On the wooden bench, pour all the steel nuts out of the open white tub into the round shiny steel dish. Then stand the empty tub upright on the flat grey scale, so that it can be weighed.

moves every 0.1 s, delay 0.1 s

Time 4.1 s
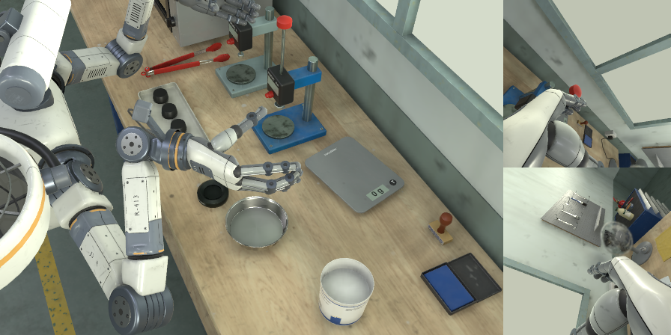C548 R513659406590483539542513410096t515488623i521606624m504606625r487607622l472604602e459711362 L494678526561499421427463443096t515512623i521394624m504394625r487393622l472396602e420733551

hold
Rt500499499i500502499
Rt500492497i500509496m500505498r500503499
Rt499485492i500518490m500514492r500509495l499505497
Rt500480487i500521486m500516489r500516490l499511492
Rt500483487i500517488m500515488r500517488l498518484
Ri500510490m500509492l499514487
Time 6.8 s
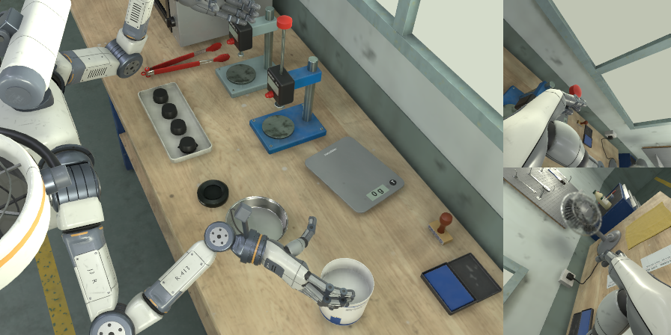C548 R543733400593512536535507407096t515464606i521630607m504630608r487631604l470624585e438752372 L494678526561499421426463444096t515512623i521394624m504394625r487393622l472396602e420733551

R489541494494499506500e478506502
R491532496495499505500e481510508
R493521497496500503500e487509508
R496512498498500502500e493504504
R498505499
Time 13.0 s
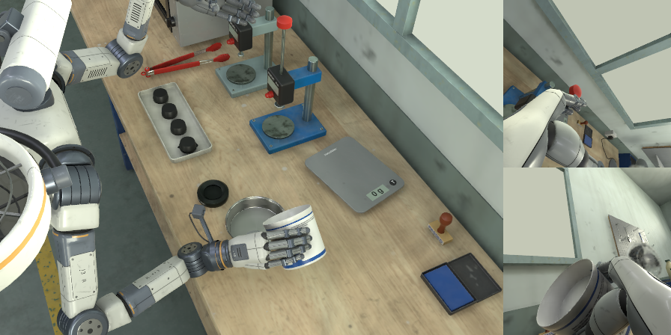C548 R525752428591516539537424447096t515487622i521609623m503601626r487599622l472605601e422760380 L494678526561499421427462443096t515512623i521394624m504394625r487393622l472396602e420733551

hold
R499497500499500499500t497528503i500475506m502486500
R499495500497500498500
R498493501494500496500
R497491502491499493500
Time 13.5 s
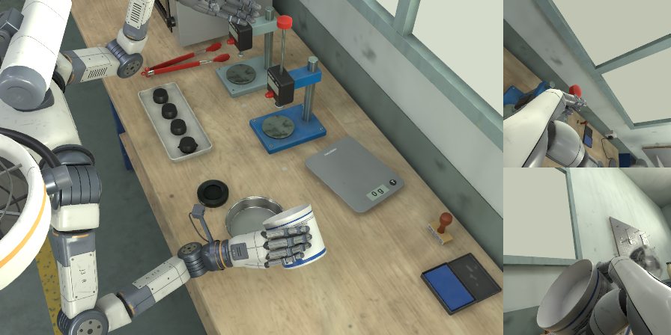C548 R525751428591516539535422449096t514486622i521609623m503601626r487599622l472605601e422760379 L494678526561499421427462444096t515512623i521394624m504394625r487393622l472396602e420733551

R496489503488499491500
R495486504487498490500
R494485505485498489500
R493487506485498488500
R493490506485498489500
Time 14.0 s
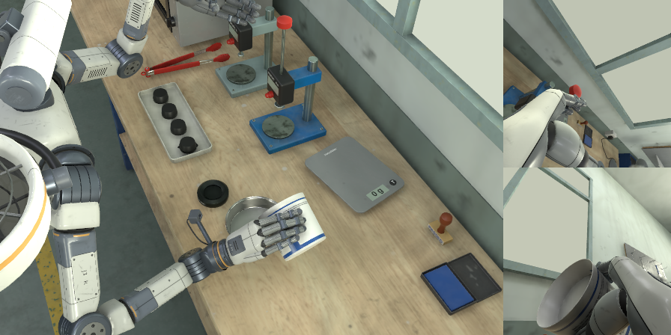C548 R522745430592509538522407470096t514486622i521609623m504601626r487599622l472605601e424756375 L494678526561499421427462444096t515512623i521394624m504394625r487393622l472396602e420733551

R494494506484498490500
R494497506483499491500t497527503i499474506m501486500r501493501
R494501507482499494500
R495504508481499496500
R495506507481500498500
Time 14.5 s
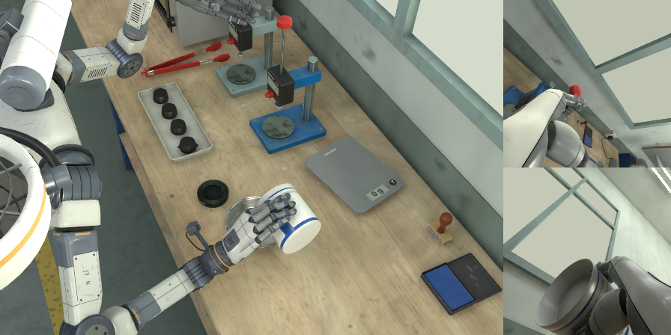C548 R519745434592508539508400501096t516486622i520609623m504600626r487598622l472605601e428751369 L494678526561499421427462444096t515512623i521394624m504394625r487393622l472396602e420733551

R495509507481501499500
R495511507482501500500
R495512507482501500500
R495511507482502500500t492527503
R495508507484503500500
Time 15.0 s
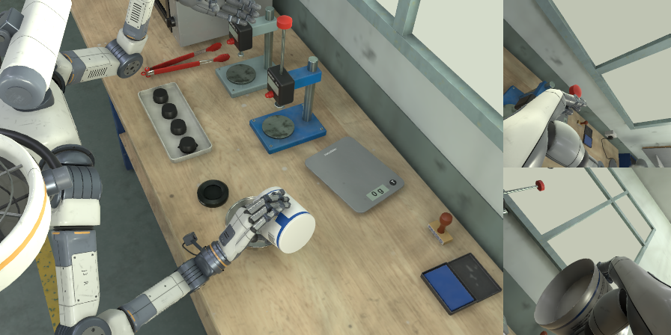C548 R517752438592520532509407535096t518486622i520609623m504600626r488597622l472605601e427747366 L494678526561499421427462444096t515512623i521394624m504394625r487393622l472396602e420733551

R495503506486502499500
R495500505488502499500e489506504
R496498505489502499500t490528503i501474506e488509507
R496497506489502498500e489508507
R495497506489502497500e491507507
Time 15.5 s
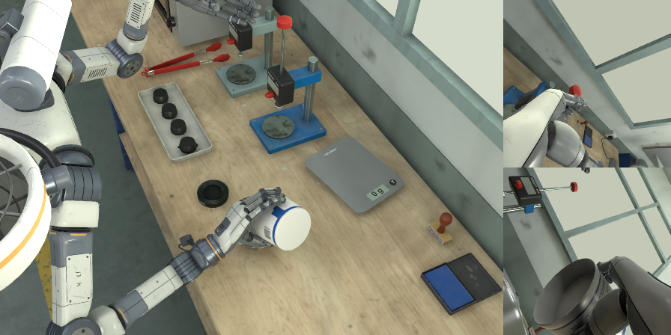C548 R515754440594527522510417555096t518485622i521608623m505599626r488597622l472605601e422750368 L494678526561499421427462444096t515512623i521394624m504394625r487393622l472396602e420733551

R495497505490502497500
R495497505491501496500
R496498505492501496500
R497500504493501497500
R498499503495500497500
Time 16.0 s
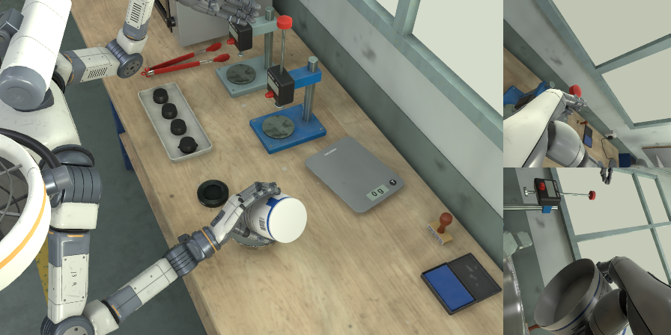C548 R513754443596524515508427568096t517486622i522608623m505600626r488597622l472605601e418753371 L494678526561499421427462444096t515512623i521394624m504394625r487393622l472396602e420733551

R498498502497500498500
hold
hold
R500496501504499501500
R502493502509498503500t490528503r501494501
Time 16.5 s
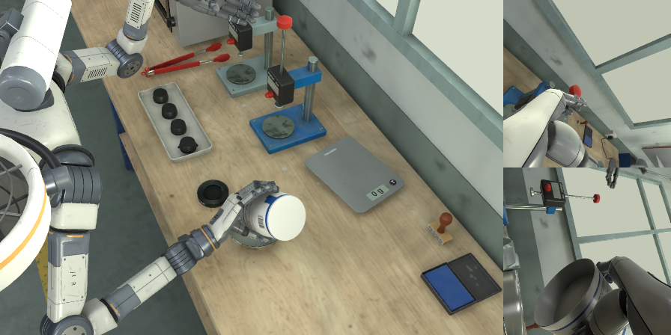C548 R513754444596523514507429570096t517486622i522608623m505600626r488597622l472605601e417754373 L494678526561499421427462444096t515512623i521394624m504394625r487393622l472396602e420733551

R504490504513496505500
R505488506517495508500
R508487508520495510500
R511485511521495510500e508513515
R513486513521495511500t494528503i500475505r500495501e507518523
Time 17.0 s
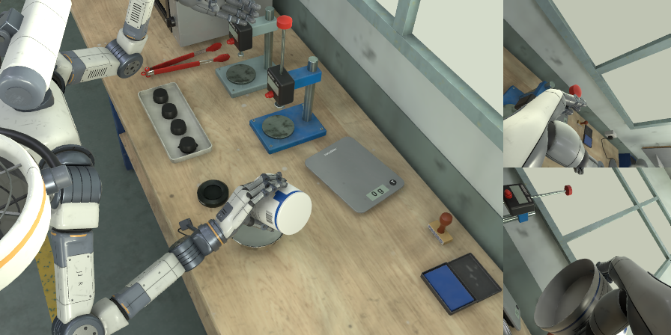C548 R516749448591530530514412546096t514485622i522607624m505600626r489598622l472605601e422755372 L494678526561499421427462443096t515512623i521394624m504394625r487393622l472396602e420733551

R515486515522495512500e510519526
R517487518522495513500e517515524
R519488520522495513500e526508517
R521489521521495514500t496527503e534500510
R523491522520494515500e537497509
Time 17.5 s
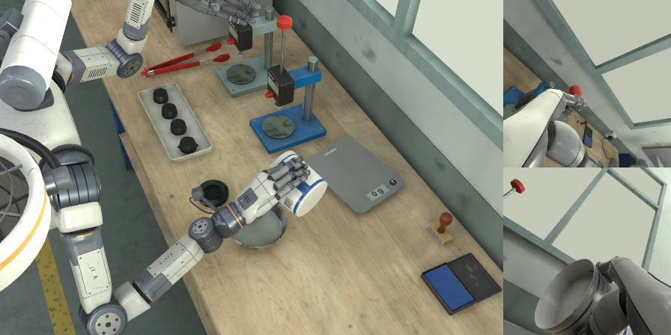C548 R526743458579534552534406509096t513485622i522607624m505600626r489598622l472605601e430763384 L494678526561499421427462443096t515512623i521394624m504394625r487393622l472396602e420733551

R524493523519494515500e536496511
R525495524519495516500t498527503m499487500e535495515
R526497524518495516500e533494517
R528498526518494517500e532493520
R528500526518494518500t499527503e531491520
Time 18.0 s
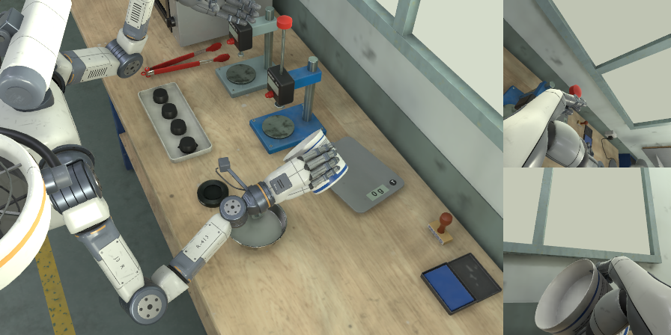C548 R539741472561533572562423483096t513486622i522607624m504600626r488598622l472605601e449761392 L494678526561499421427462443096t515512623i521394624m504394625r487393622l472396602e420733551

R528502526517493519500e530488520
R527505524515493519500e529485518
R527507524515493519500t501527503i499474505r500495501e529482517
R526510523514492520500
R525512522513492521500
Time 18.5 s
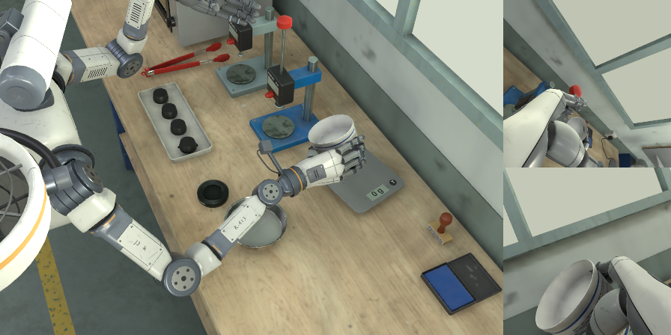C548 R554744487539527588587458474096t513486622i521608623m504600626r488598622l472605601e466754403 L494678526561499421427462443096t515512623i521394624m504394625r487393622l472396602e420733551

R523514518512492520500
R520516517511492519500t502527504
R517516512508494516500
R513516509505495511500
R510516506503497506500
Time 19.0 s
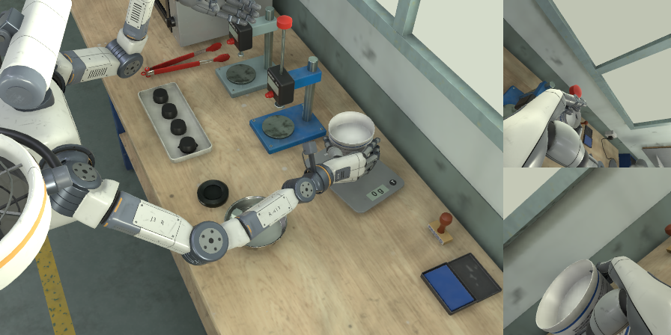C548 R565754497518520596598495483096t513486622i521608623m504600626r488599623l472605601e480739412 L494678526561499421427462443096t515512623i521394624m504394625r487393622l472396602e420733551

R506514504t503527504
R503508502
hold
Rt504527504r500495501
hold
hold
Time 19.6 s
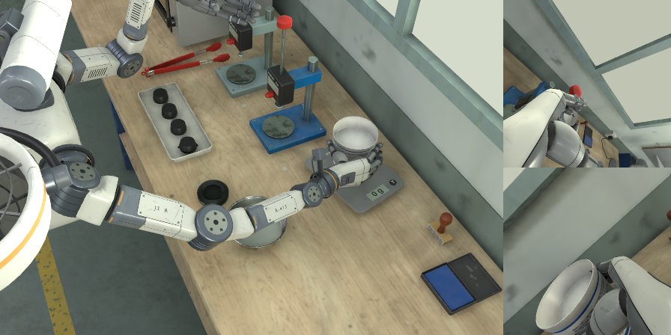C548 R567759499515519597599499485096t514486622i521608623m503600626r487598623l472605601e482736419 L494678526561499421427462444096t515512623i521394624m504394625r487393622l472396602e420733551

R499501500
R499504500
R499507500
R500509499
R500509499
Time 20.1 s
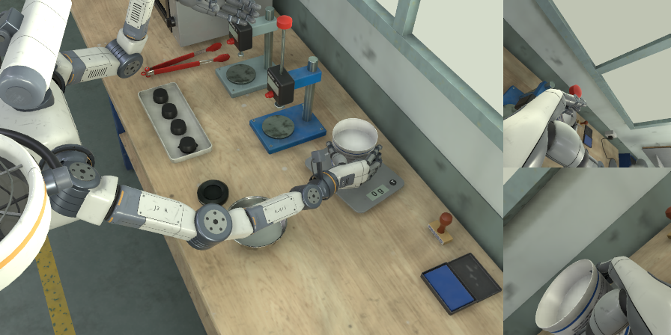C548 R567761499515519597599499485096t514486622i521608623m503600626r487598623l472605601e481737421 L494678526561499421427462444096t515512623i521394624m504394625r487393622l472396602e420733551

R499507500
R499504500500501501500
R500502500
R500500500
hold
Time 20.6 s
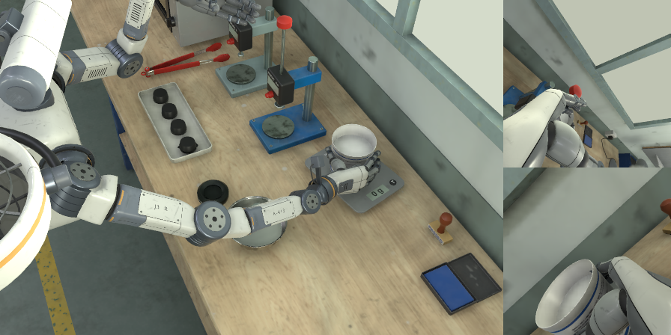C548 R567766498516519597599499484096t515486622i521608623m503600626r487598623l472605601e480738424 L494678526561499421427462444096t515512623i521394624m504394625r487393622l472396602e420733551

hold
hold
R500500500
R500502500i499473505
R499503500
R499504499
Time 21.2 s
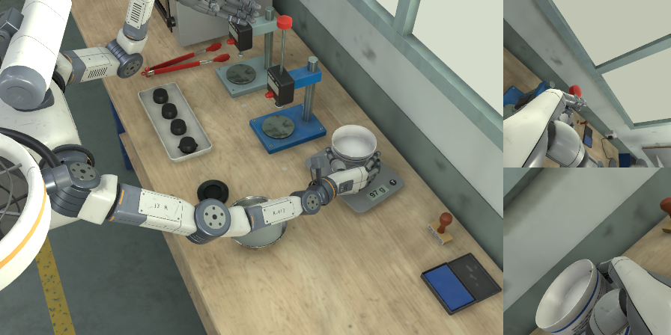C548 R567766499516519597599499484096t515486622i521608623m503600626r487598623l472605601e480738425 L494678526561499421427462444096t515512623i521394624m504394625r487393622l472396602e420733551

R500498499
hold
R500498500501500500500
hold
hold
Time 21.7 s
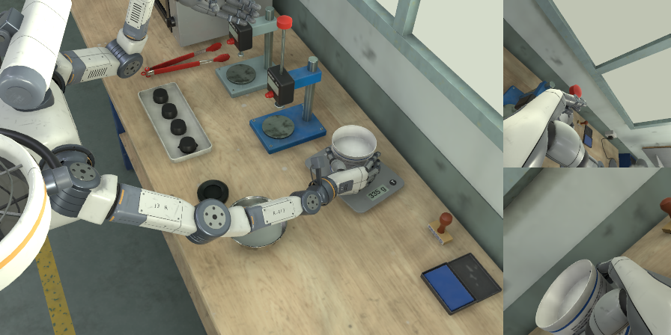C548 R567767499516519597599499484096t516486622i520607623m503600626r487598623l472605601e480738425 L494678526561499421427462444096t515512623i521394624m504394625r487393622l472396602e420733551

hold
R500500500t500518504i500483505m501492501r500498500
Rt500504501i500496501m500498500r500499500
R499501499t500499500i500502499m500501500r500501500l500502499
R499501498t500497499i500505497m500503500r500502500l500504498
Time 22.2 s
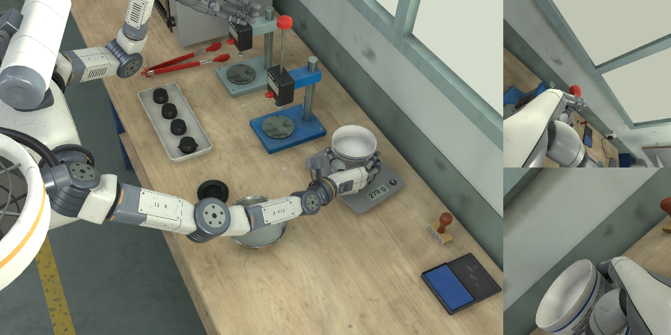C548 R567767499516519597599499484096t516485622i521607624m503600626r487599622l472605601e480738425 L494678526561499421426463444096t515512623i521394624m504394625r487393622l472396602e420733551

R498500491t500495498i500506496m500507498r500507499l500507495
R497497482t500491494i500519485m501521489r500521490l499514488
R496496470t501485489i500521484m501516490r501518491l499513488
R495494462t504490492i501512491m501511493l499509492
R493494456t500496497i501501499m500507496r500508494l500501499
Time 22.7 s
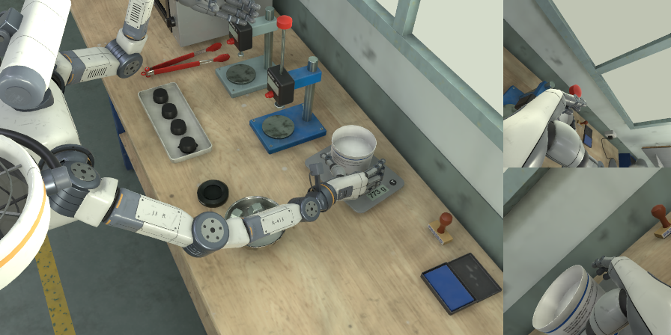C548 R566765491516519597599499484096t516472615i520623613m504618618r487616616l471619590e480740415 L494678526561499421426463444096t515512623i521394624m504394625r487393622l472396602e420733551

R493492455t500501500m500505497r500506496
R494492460t497501500
R494493468i500499501
R496494476
R498496484500499499500i500499500
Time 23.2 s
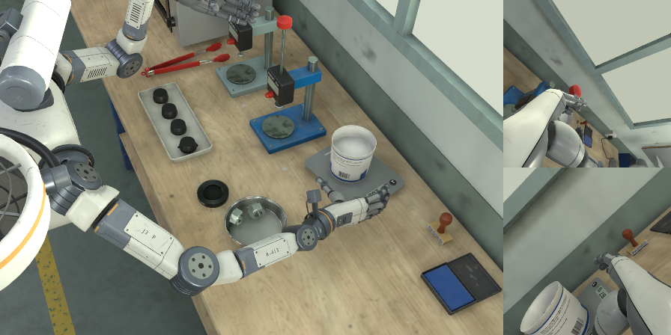C548 R562762470516519597599500484096t515469612i521624612m504624614r487624610l471620589e476737393 L494678526561499421426463444096t515512623i521394624m504394625r487393622l472396602e420733551

R499498492
R499499498500500500500
R500499500
hold
hold
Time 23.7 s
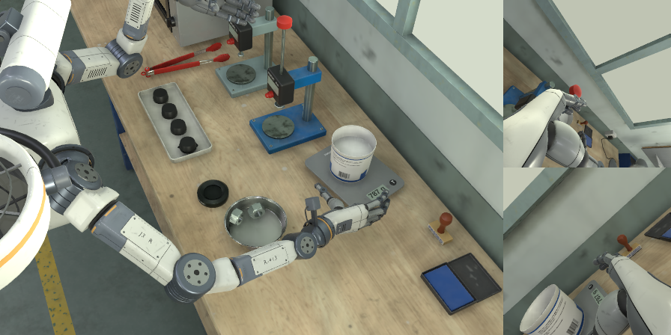C548 R562760465516519597599499484096t515469612i521623612m504624614r487624610l471620589e475736390 L494678526561499421426463444096t515512623i521394624m504394625r487393622l472396602e420733551

hold
hold
R500500500
hold
hold
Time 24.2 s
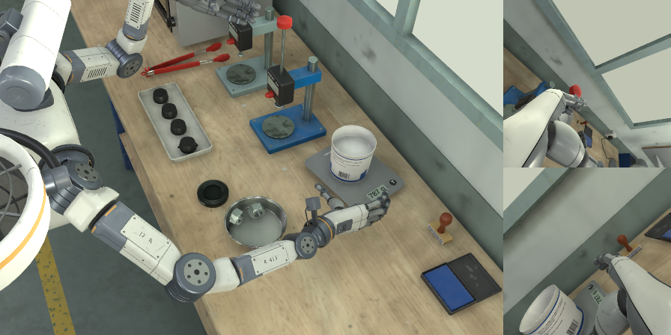C548 R562760465516519597599499484096t515469612i521623612m504624614r487624610l471620589e475736390 L494678526561499421426463444096t515512623i521394624m504394625r487393622l472396602e420733551

hold
hold
hold
hold
hold
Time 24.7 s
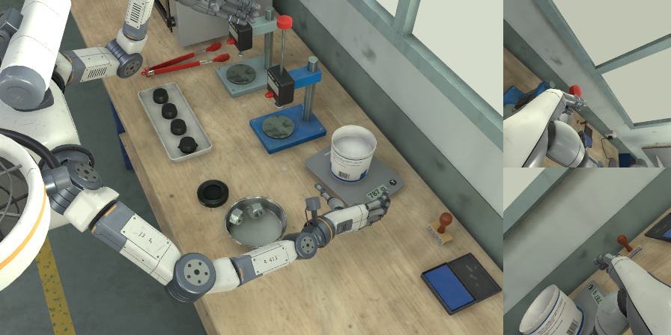C548 R562760465516519597599499484096t515469612i521623612m504624614r487624610l471620589e475736390 L494678526561499421426463444096t515512623i521394624m504394625r487393622l472396602e420733551

done
